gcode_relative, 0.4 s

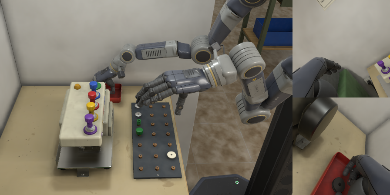R 610 -340 771, 1 -1 -100, 99 -10 1, 23, tips 16 20 107, 17 73 107, 7 43 73, -10 41 64, -21 39 57. L 467 191 1138, 47 0 -88, -88 -1 -47, 96, tips 15 12 123, 21 -106 124, 4 -106 125, -13 -107 122, -28 -104 102. Base. Camera 610 819 1661, -13 -78 -62, -99 14 4

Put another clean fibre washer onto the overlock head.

T1 G91 G1 X0.0 Y-0.3 Z5.0 A0.0 B0.0 C0.0 S23.4
T1 M100 (ring) 0.0 -1.0 1.6
